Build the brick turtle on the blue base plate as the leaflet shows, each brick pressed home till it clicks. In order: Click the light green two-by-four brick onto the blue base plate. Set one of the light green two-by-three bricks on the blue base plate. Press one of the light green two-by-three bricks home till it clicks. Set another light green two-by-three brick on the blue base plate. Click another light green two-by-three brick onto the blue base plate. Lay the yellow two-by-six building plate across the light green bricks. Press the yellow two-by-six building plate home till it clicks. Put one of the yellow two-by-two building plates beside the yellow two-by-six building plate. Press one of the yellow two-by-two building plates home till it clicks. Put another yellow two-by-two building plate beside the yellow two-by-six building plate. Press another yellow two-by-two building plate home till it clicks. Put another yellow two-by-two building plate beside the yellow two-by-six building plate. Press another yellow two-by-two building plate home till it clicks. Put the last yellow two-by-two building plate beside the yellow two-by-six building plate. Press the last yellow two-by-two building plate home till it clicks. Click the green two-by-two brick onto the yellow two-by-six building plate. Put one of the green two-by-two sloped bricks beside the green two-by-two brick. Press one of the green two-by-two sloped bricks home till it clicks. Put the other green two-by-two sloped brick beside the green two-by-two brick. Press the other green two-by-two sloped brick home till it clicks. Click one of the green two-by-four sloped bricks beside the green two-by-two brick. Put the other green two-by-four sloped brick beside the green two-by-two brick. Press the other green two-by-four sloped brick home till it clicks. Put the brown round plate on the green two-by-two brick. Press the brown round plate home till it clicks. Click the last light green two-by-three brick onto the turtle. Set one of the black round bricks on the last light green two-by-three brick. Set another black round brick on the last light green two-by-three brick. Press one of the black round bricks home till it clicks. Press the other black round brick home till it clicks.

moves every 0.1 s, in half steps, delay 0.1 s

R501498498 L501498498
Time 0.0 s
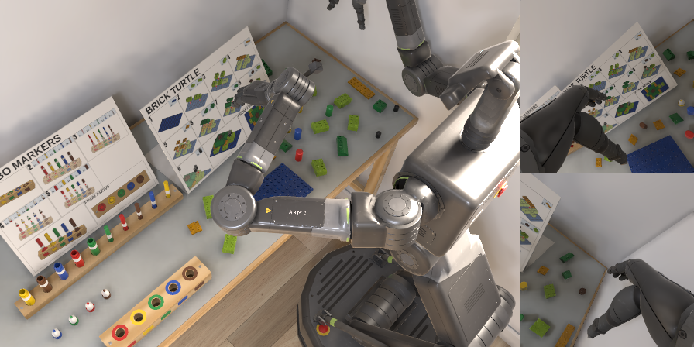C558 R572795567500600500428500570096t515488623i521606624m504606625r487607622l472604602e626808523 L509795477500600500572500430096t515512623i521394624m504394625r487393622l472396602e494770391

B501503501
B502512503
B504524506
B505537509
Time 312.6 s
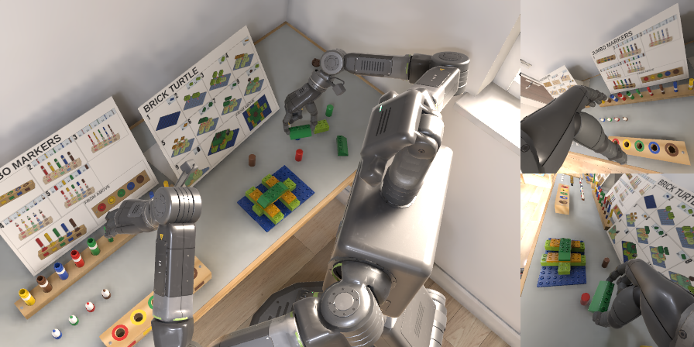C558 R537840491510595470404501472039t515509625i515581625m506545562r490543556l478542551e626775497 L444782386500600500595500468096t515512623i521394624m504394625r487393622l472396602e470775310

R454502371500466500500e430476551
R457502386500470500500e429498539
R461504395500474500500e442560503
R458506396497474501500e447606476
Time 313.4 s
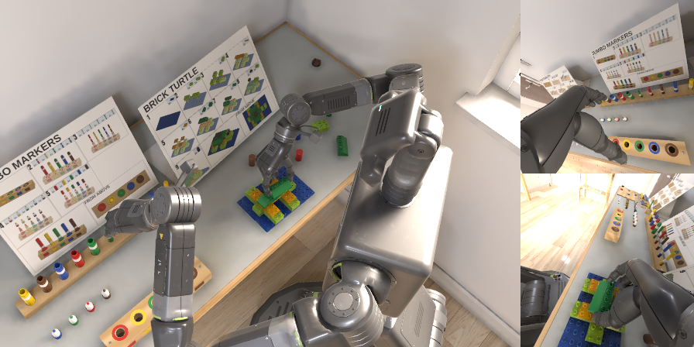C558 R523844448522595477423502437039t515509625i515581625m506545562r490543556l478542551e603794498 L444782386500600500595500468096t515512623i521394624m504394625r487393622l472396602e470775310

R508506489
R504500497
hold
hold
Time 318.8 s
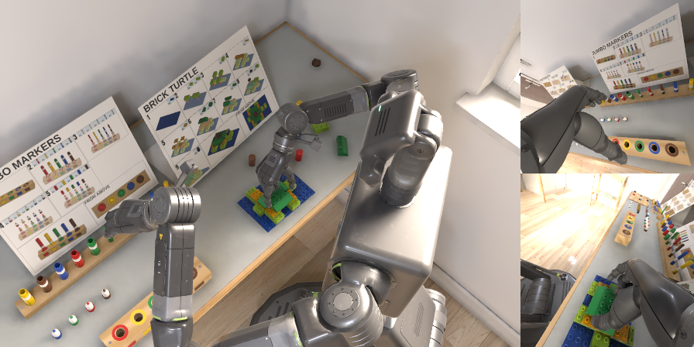C558 R524847446520595478427500431046t515505624i515587625m506544574r490540566l478539559e604794498 L444782386500600500595500468096t515512623i521394624m504394625r487393622l472396602e470775310

R504502497517500516500t500511500i500488500
R504500497517500516500t500510500i500488500
R504500497517500516500t500509500i500488500
R504502497518500517500t500509500i500488500
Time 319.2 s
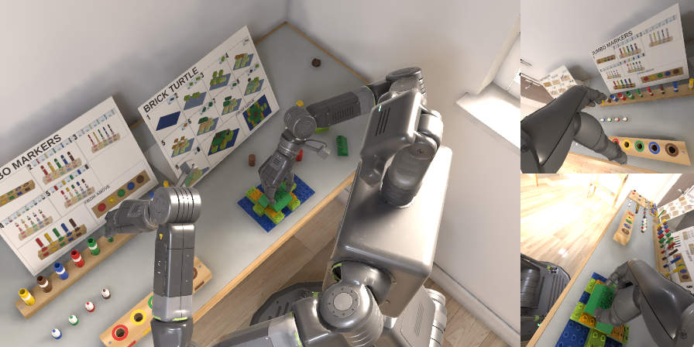C558 R524848446510599489427500431024t515519625i515571625m506544574r490540566l478539560e607792498 L444782386500600500595500468096t515512623i521394624m504394625r487393622l472396602e470775310

R504502497518500517500t500510500i501488500
R501500498513500514500t500511500i501495500
R501500498i501497500
Rt500504499i501494499r500500499l501500499
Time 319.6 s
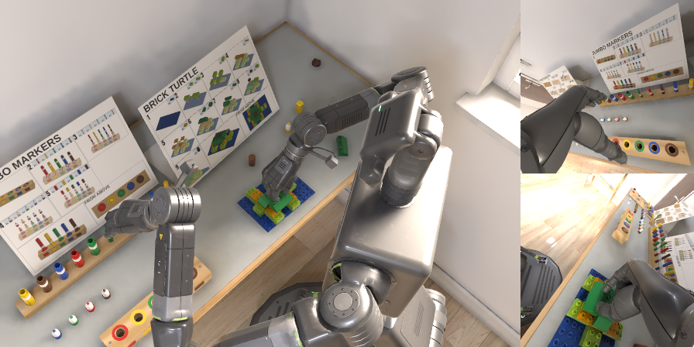C558 R524848447500600500427500432006t515530625i516560625m506544574r490540566l478539560e610792497 L444782386500600500595500468096t515512623i521394624m504394625r487393622l472396602e470775310

Rt500501500i500498500r500501500l501500500
Rt500502499i500499499
Rt500507498i500495498m500500499r500500499l500500499
Rt500501500i500501500m500500501r500499500l499500500
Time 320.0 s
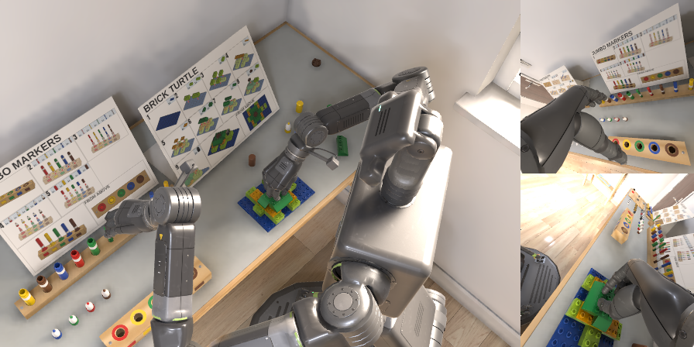C558 R524848447500600500427499431002t515534624i516557625m506544574r490541566l479539560e610792497 L444782386500600500595500468096t515512623i521394624m504394625r487393622l472396602e470775310

Rt500503499i500497499m500499500r500500499l500500499
Rt501506498i501493498m500500497r500500497l500500498
Rt501511496i502489496m500500497
Rt501509497m500500497r500500497l501501497
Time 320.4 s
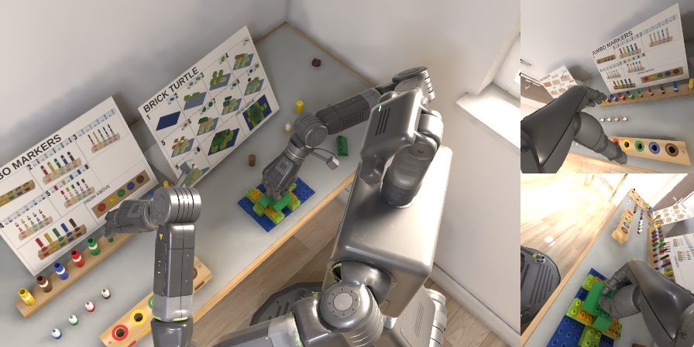C558 R524848447500600500427500431000t516539622i517551623m506544572r490540564l479539558e610792497 L444782386500600500595500468096t515512623i521394624m504394625r487393622l472396602e470775310

Rt500504499i500496499m500500497r500500497
Rt499497501i499503501m500500497r500500497l501501498
Rt500494502i499507502m500500504r500500504l500499504
Rt500497502m500499504
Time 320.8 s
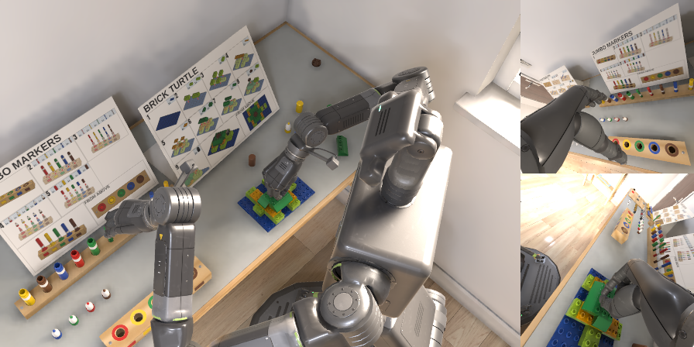C558 R524848447500600500427500431000t515538623i517552624m506544569r490540561l479540555e610792497 L444782386500600500595500468096t515512623i521394624m504394625r487393622l472396602e470775310

hold
Rm500500502
hold
R501502498
R501510498
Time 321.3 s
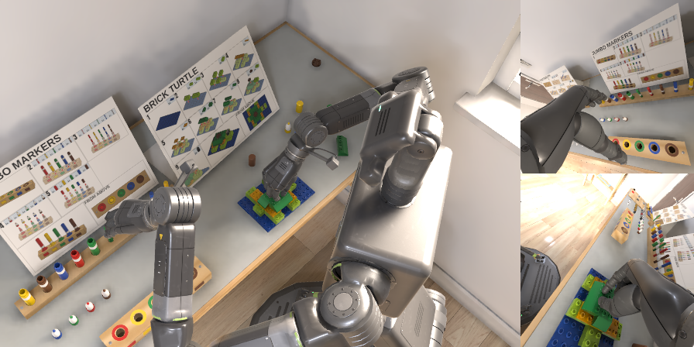C558 R524849447500600500427500431000t515536625i516558625m506543574r490540566l479539560e610792497 L444782386500600500595500468096t515512623i521394624m504394625r487393622l472396602e470775310

R501520498
R500530500
R502536501
R504536502502500496500
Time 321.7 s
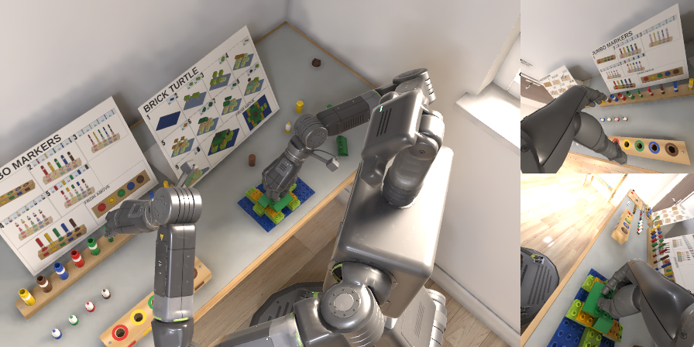C558 R524849446498600499427498431001t515533625i516555624m506543575r490540566l479539560e610792496 L445782386500600500595500468096t515512623i521394624m504394625r487393622l472396602e470775310

Rt500504499i499504501
Rt500508498i500499500m500500499r500500499l500500499
R504524505t501512497i501495499m500500497r500500497l500500497
R504504505t501517495i501491497l501500497e504500497
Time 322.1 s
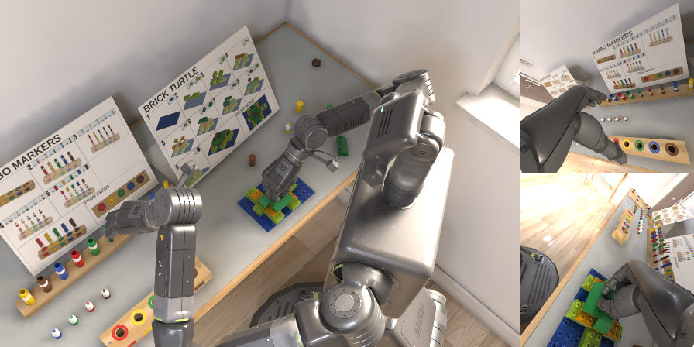C558 R524849446498600500427499432001t515533625i516555624m506543574r490540565l479539559e610793496 L444782386500600500595500468096t515512623i521394624m504394625r487393622l472396602e470775310

R503494504m500500497r500500497
R502494501t501514496i501491497m500500497r500500497l501501497
Rt500495501i499506502m500500502r500500502l500500502
R501496498m500500502r499501503l500500502
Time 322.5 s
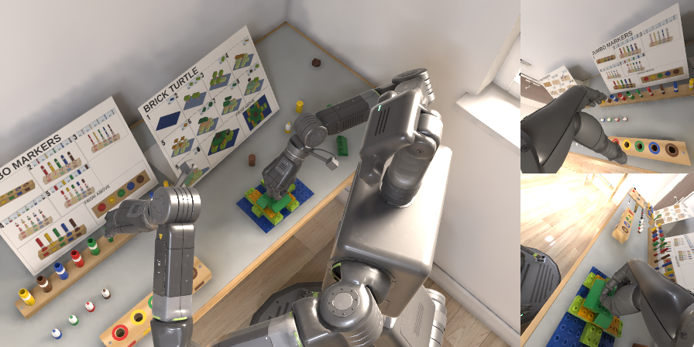C558 R525849447500600500427500431000t515541623i517553624m507544571r491540562l479540556e610793496 L444782386500600500595500468096t515512623i521394624m504394625r487393622l472396602e470775310

Rm500500503l500499503
R498494499t500494501i499505501m500500502r500500502l500500502
R498480499
R500468500
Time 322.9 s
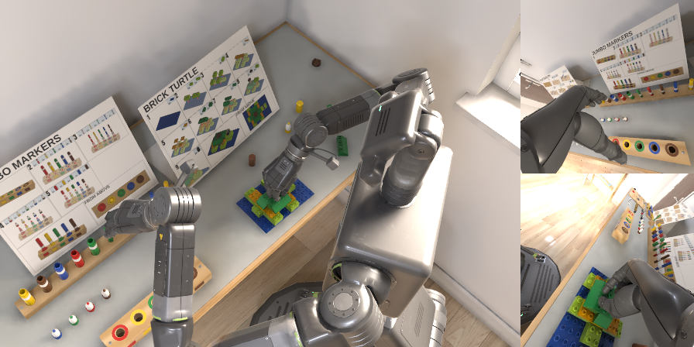C558 R524848447500600500427500431001t515535624i516559625m507544574r490540565l479539559e610792496 L444782386500600500595500468096t515512623i521394624m504394625r487393622l472396602e470775310

R500474500t500499500
R501488498
hold
hold
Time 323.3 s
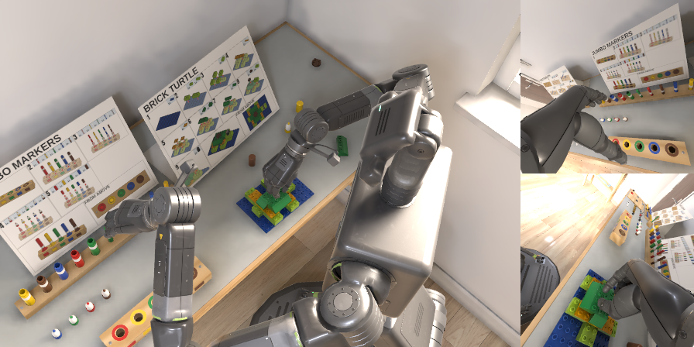C558 R525844447500600500427500431004t515533624i515560626m507544574r490540566l479539560e610790498 L444782386500600500595500468096t515512623i521394624m504394625r487393622l472396602e470775310

hold
R490490515500512500500t500495500i500505500
R479482534500528500500t500489500i500511500
R472478560500546500500t500484500i500516500
R471478580500558500500t500482500i499518500e524498490
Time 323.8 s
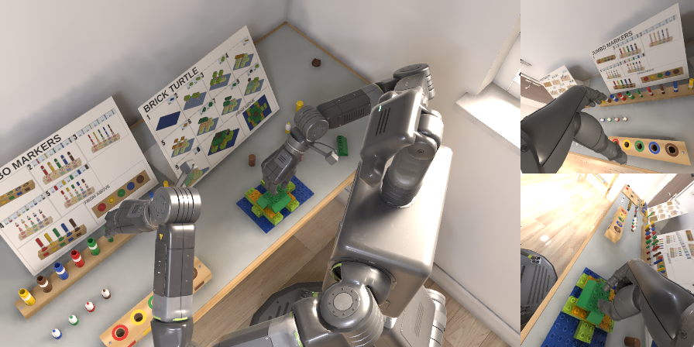C558 R522842451500600500419500441014t515526624i516567626m507544574r490540566l479539560e611789498 L444782386500600500595500468096t515512623i521394624m504394625r487393622l472396602e470775310

R479482598500568500500t500482500i499518500e534502482
R491484606500574500500t500482500i500518500e542508473
R509490609500578500500t500487500e549514460
R526494609503578499500t500492500e553524447
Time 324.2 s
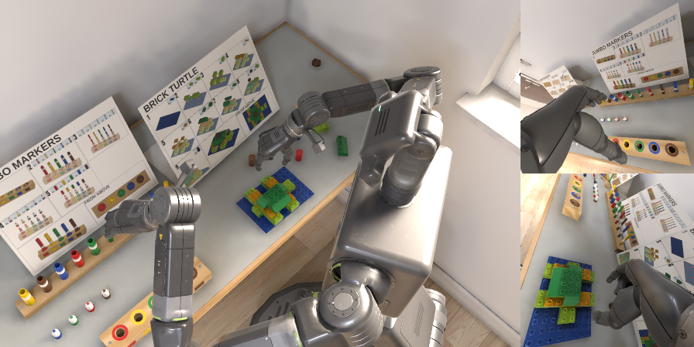C558 R518838471500600499401500485047t515504625i515590626m507544574r490540566l479539560e619790493 L444782386500600500595500468096t515512623i521394624m504394625r487393622l472396602e470775310

R546502604503578499500
R560506596503578499500
R576512584501578498500
R586516573501578498500
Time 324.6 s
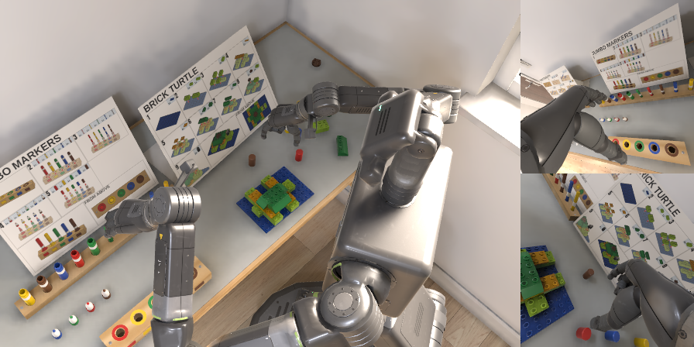C558 R528839492500600499407500538054t515499625i515594626m507544574r490540566l479539560e630796479 L444782386500600500595500468096t515512623i521394624m504394625r487393622l472396602e470775310

R596520558503576499500
R603524544503578499500
R607526525501576498500
R610528511501578498500
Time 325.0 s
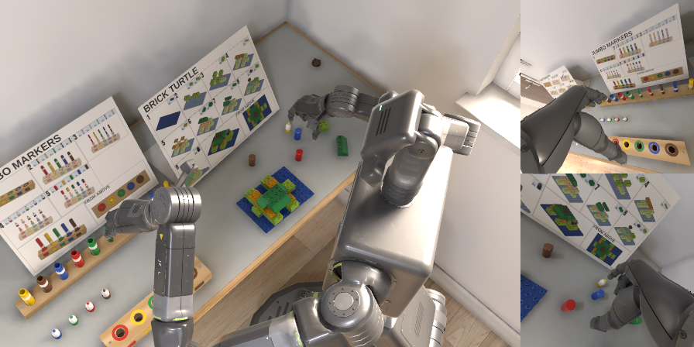C558 R547843503499600500440500580055t515499625i515594626m507544574r490540566l479539560e638803457 L444782386500600500595500468096t515512623i521394624m504394625r487393622l472396602e470775310

R605528495501574498500
R595528483501568498500e503518388
R577524475499556497500e504504420
R558518477499544497500e510492451
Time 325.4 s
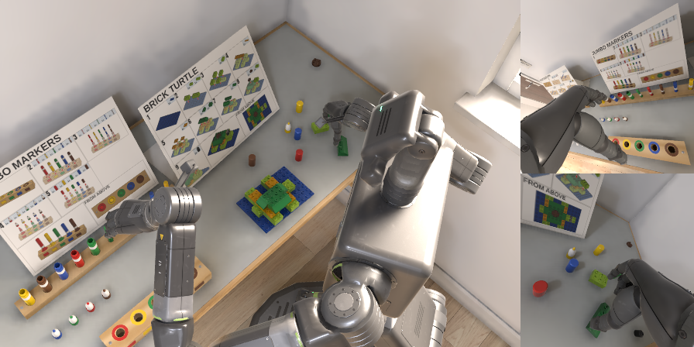C558 R568849502499600500485500599055t515499625i515594626m507544574r490540566l479539560e640806435 L444782386500600500595500468096t515512623i521394624m504394625r487393622l472396602e470775310

R529508484501524498500e507492479
R510504494500510500500
hold
hold
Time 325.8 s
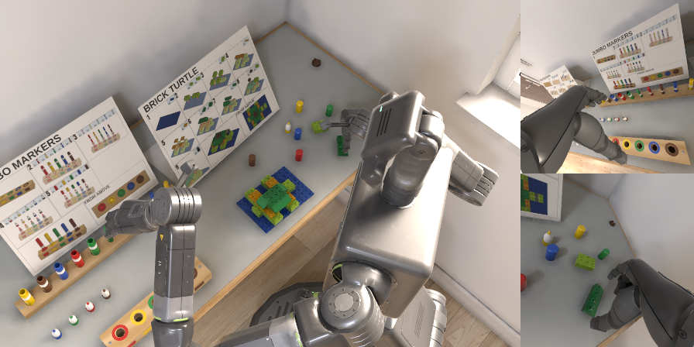C558 R574851500499600500501500600055t515499625i515594626m507544574r490540566l479539560e641805432 L444782386500600500595500468096t515512623i521394624m504394625r487393622l472396602e470775310

hold
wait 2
R496500500
hold
hold
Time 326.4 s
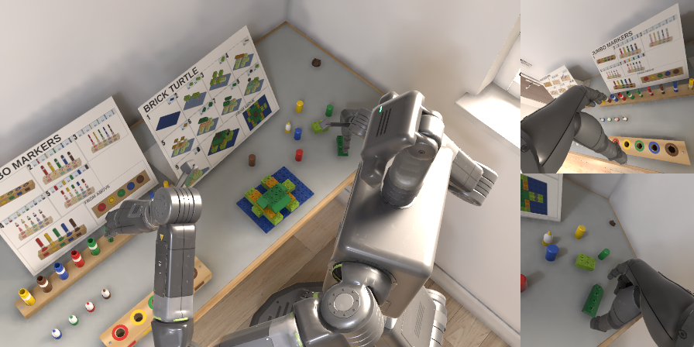C558 R573851500500600500500500600055t515499625i515594626m507544574r490540566l479539560e641805432 L444782386500600500595500468096t515512623i521394624m504394625r487393622l472396602e470775310

hold
R500528500t500504500i500496500e510490515
R502556501e509490516
R502556501t500504500e502496508
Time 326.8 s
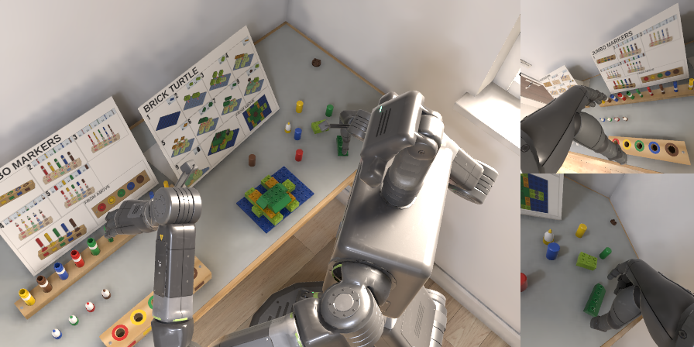C558 R574856500500600500500500600050t515502625i515591626m507544574r490540566l479539560e642804434 L444782386500600500595500468096t515512623i521394624m504394625r487393622l472396602e470775310

R500536500t500504500i499496500
R498516499t500504500i500496500
R498506499t500504500
Rt500504500i500497500
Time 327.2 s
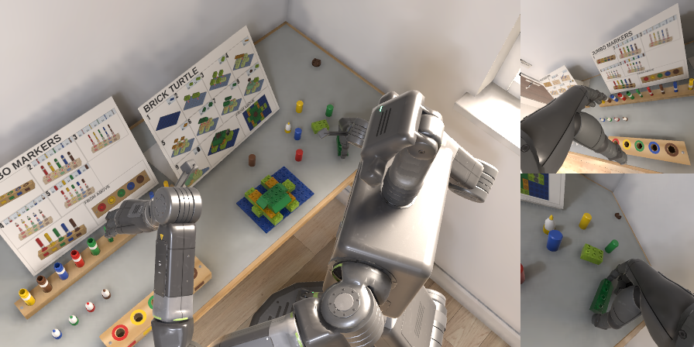C558 R574862500500600500500500600043t515507625i515586626m507544574r490540566l479539560e641805434 L444782386500600500595500468096t515512623i521394624m504394625r487393622l472396602e470775310

Rt500504500i500496500
hold
Rt500499500i500501500
Rt501508500i501493500m500500498r500500499l500500499
Rt501517499i501483499m500500497r500500497l500500497
Rt502523497i502477497m500500497
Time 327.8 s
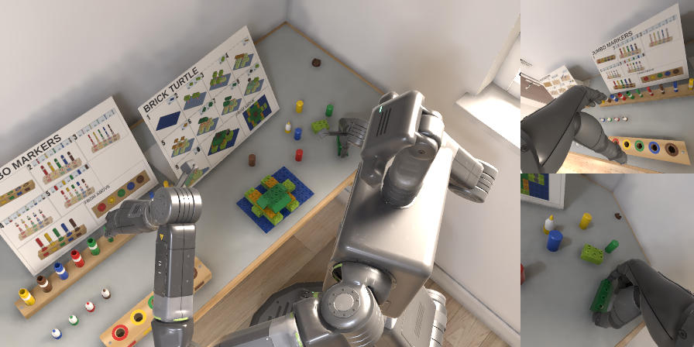C558 R574861500500600500500500600041t515508625i515585626m507544574r490540566l479539559e641805434 L444782386500600500595500468096t515512623i521394624m504394625r487393622l472396602e470775310

Rt501522497m500500497r500500497l501500497
Rt501524496i502476496m500500497r500500497l501501497
Rm500500497
Rm500500497r500500497l500500498
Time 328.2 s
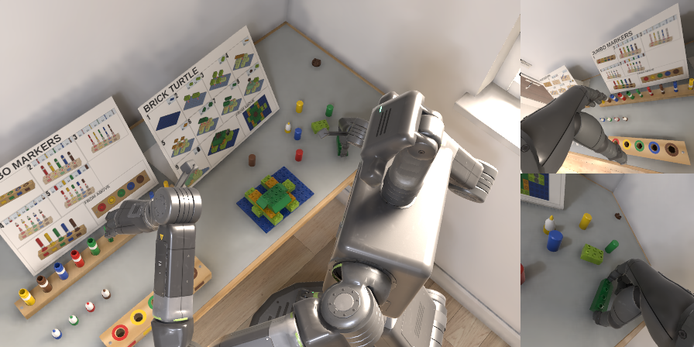C558 R574861500500600500500500600038t515510624i515583626m507544569r491540561l479540555e641805434 L444782386500600500595500468096t515512623i521394624m504394625r487393622l472396602e470775310

Rt502524497m500500497r500500497l500500498
hold
Rm500500497r499501498l500501498
R498496499
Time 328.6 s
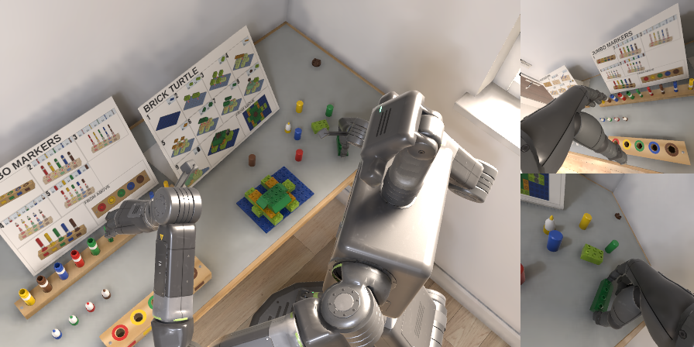C558 R574861500500600500500500600038t515510624i515583626m507544566r491540558l479540553e641805434 L444782386500600500595500468096t515512623i521394624m504394625r487393622l472396602e470775310

R498478499
R498464499500496500500m500501498r500501499l500501499
R497466501501476498500
R496478498501454498500
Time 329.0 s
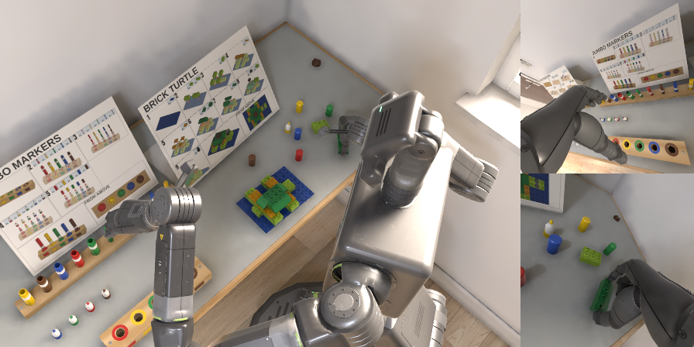C558 R574857500499600500498500600038t515510624i515583626m507544563r490541557l478541552e644802435 L444782386500600500595500468096t515512623i521394624m504394625r487393622l472396602e470775310

R491480495500436500500r500501499e554422543
R485474490499430502500e545428531
R479466484500428500500e532440524
R470462479500426500500e525448529
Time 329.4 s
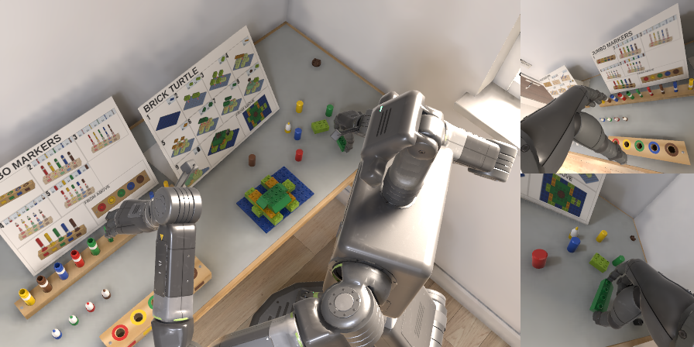C558 R572853499500600500456500590038t515510624i515583626m507545563r490542556l478542551e653788442 L445782386500600500595500468096t515512623i521394624m504394625r487393622l472396602e470775310

R461460472500424500500e519454542
R450460466500424500500e509460555
R441462457500424500500e497468569
R431466452500426500500e489478580
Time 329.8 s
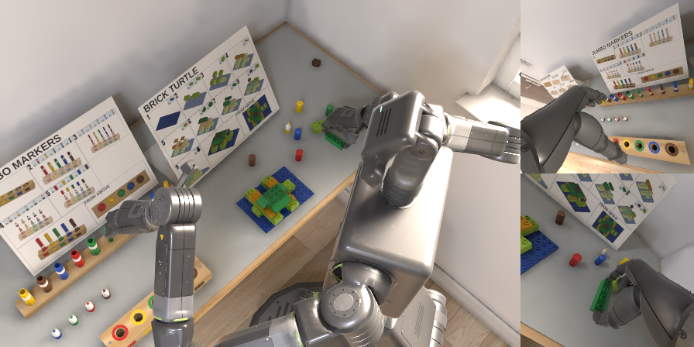C558 R565846494500600500421500561038t515510624i515583626m507545563r490542556l478542551e655782449 L444782386500600500595500468096t515512623i521394624m504394625r487393622l472396602e470775310

R423474445499426502500e472502582
R415478439499426502500e453530579
R409486433500426500500e434562569
R398490427500426500500e412570580
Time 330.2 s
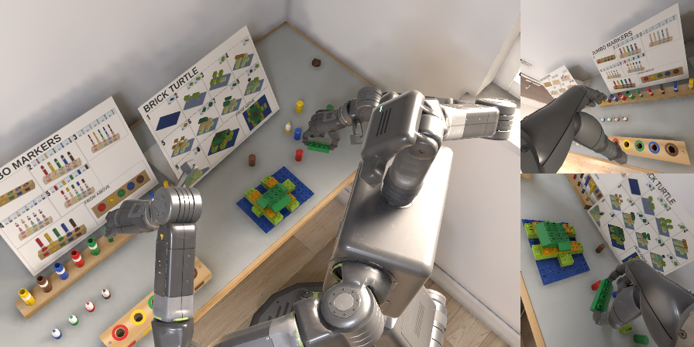C558 R548840481500600500400500507038t515510624i515583626m507545563r490542556l478542551e646785468 L444782386500600500595500468096t515512623i521394624m504394625r487393622l472396602e470775310

R395498425499428502500e393548602
R394506423499430502500e375528615
R402514429500438500500e371524597
R411520437500444500500e373536564
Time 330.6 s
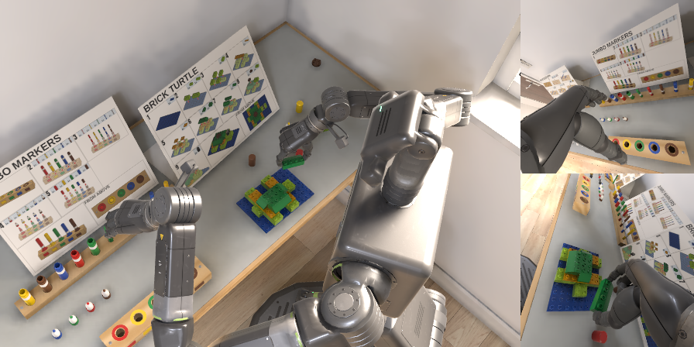C558 R528840466499600500409499458038t515510624i515583626m507545563r490542556l478542551e622793489 L444782386500600500595500468096t515512623i521394624m504394625r487393622l472396602e470775310

R430524449499456502500
R446526457499466502500
R470516475499482502500
R488506489
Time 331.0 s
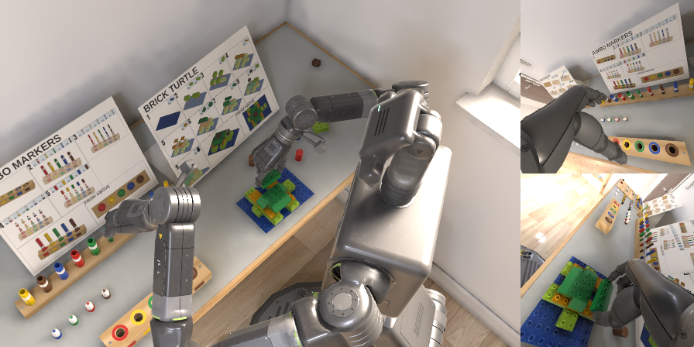C558 R515845457499600500425500434038t515510624i515583626m507545563r490542556l478542551e606800492 L444782386500600500595500468096t515512623i521394624m504394625r487393622l472396602e470775310

R499500497500500500500
hold
R500498500500500500500
R500510500
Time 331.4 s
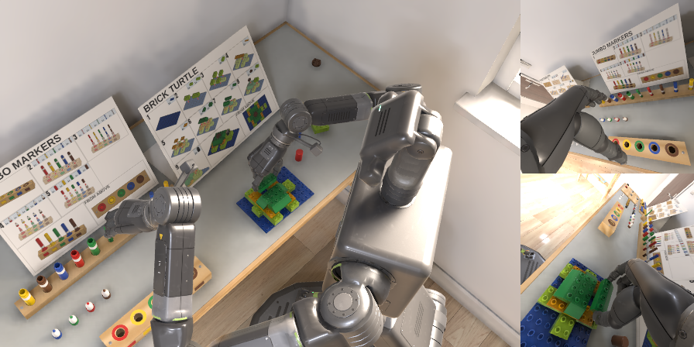C558 R514846456499600500425499433038t515510624i515583626m507545563r490542556l478542551e606801492 L444782386500600500595500468096t515512623i521394624m504394625r487393622l472396602e470775310

R501528498
R502536496503500499500
R503526495
R502514496
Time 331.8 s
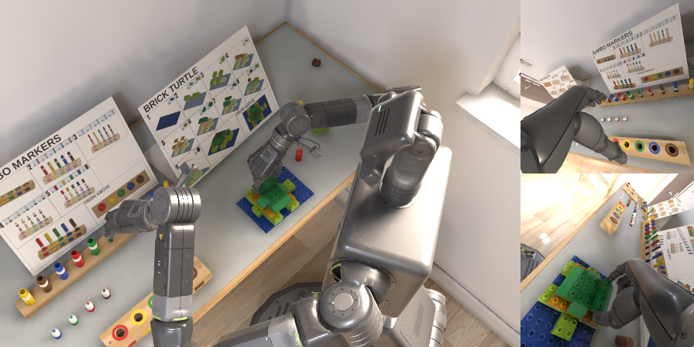C558 R514851456499600501426500433038t515510624i515583626m507545563r490542556l478542551e606802490 L444782386500600500595500468096t515512623i521394624m504394625r487393622l472396602e470775310

R501508498
R499504497500498500500
R497502496500496500500
R499500497
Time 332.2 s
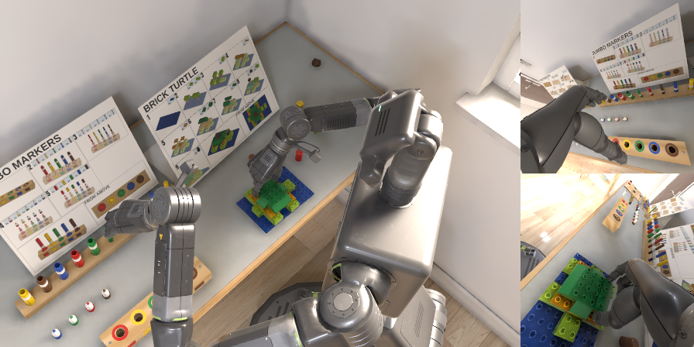C558 R514853456499600501426500433039t515510624i515582626m507545563r490542556l478542551e606803490 L444782386500600500595500468096t515512623i521394624m504394625r487393622l472396602e470775310

R503500499500504500500
R504500502
R505500503500498500500
R504500502
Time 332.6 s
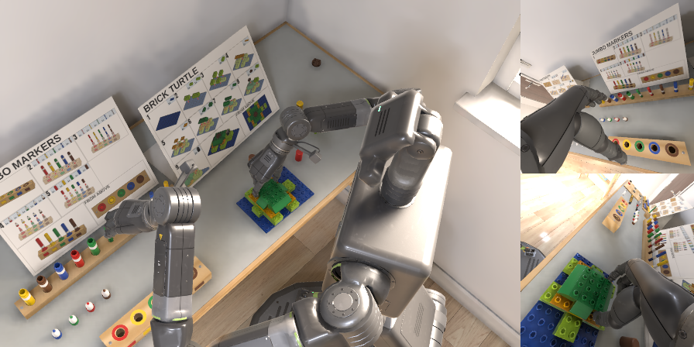C558 R514853456499600501425500433038t515510624i515582626m507545563r490542556l478542551e606802490 L444782386500600500595500468096t515512623i521394624m504394625r487393622l472396602e470775310

R500500500500498500500
R496504498500502500500
R496512498
R498518499
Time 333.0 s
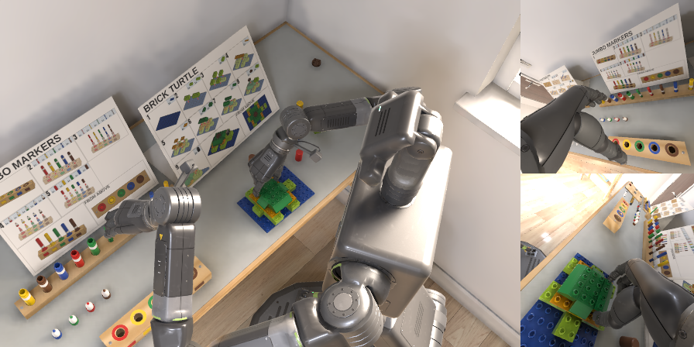C558 R515853456499600501426500433039t515509624i515582625m507545563r490542556l478542551e606803490 L444782386500600500595500468096t515512623i521394624m504394625r487393622l472396602e470775310

R498520499
R500520500
R500520500
R500514500
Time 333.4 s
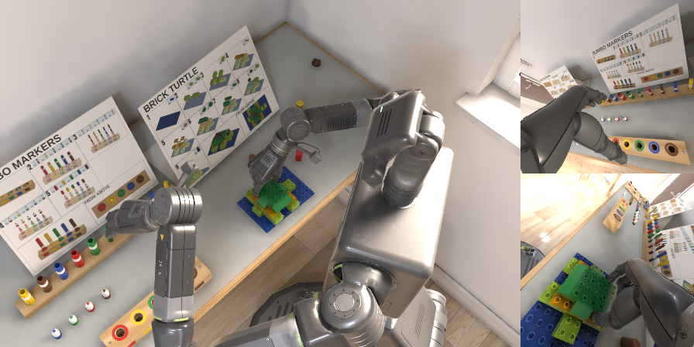C558 R514854456498600501426499433039t515508624i515581625m507545563r490542556l478542551e606803490 L445782386500600500595500468096t515512623i521394624m504394625r487393622l472396602e470775310

R502504501499498497500
R502500501500496500500
hold
hold
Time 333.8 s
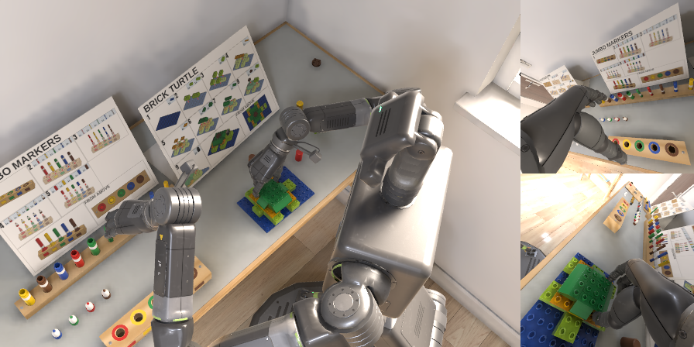C558 R514854456499600501427500432039t516509624i515581625m507545563r490542556l478542551e606803490 L444782386500600500595500468096t515512623i521394624m504394625r487393622l472396602e470775310

R500500500500500500500
hold
Rt500519498i501483498r500501500
R500498500t500506500i500494500
Rt500499500i500501500r500499500
Rt500499500i500501500r500499500
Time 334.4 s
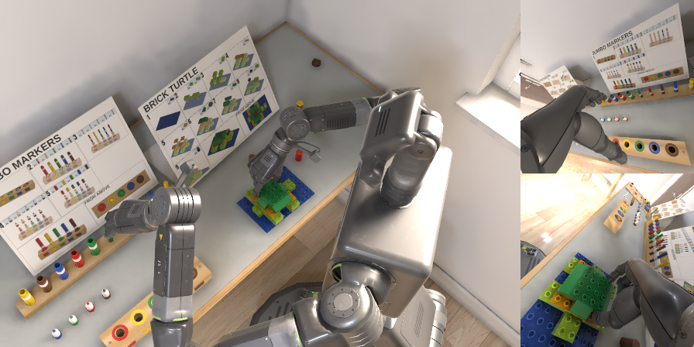C558 R514853456499600501427500432041t516508624i515583625m507545563r490542556l478542551e606802490 L444782386500600500595500468096t515512623i521394624m504394625r487393622l472396602e470775310

R500496500t500498500i500501500
R501488498t500498500i500502500
R499478497t500494500i500506500m500500502r500500501l500499501
R499468497t499496500i500507500m500499506r500498503l501498503
R498466499t499498500i500504500r500499506l501498505
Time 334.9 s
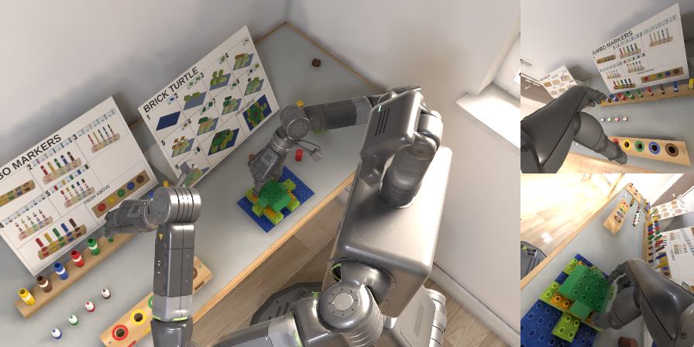C558 R514851456499600501427500432047t516504624i515588625m507545564r490541557l478541552e606801492 L444782386500600500595500468096t515512623i521394624m504394625r487393622l472396602e470775310

R500476500m500500506r500499504l500500504
Rm500500506r500500503l500500503
R501498498r500500502
Rl500500502
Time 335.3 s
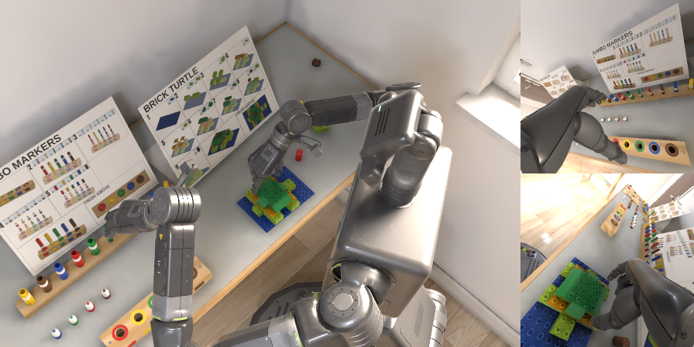C558 R514847456499600501427500432049t515503624i515590625m507544572r490540562l478540556e606800493 L444782386500600500595500468096t515512623i521394624m504394625r487393622l472396602e470775310

Rr500500502
Rm500500501r500500502l500500502
Rr500500502
R501498498r500500502
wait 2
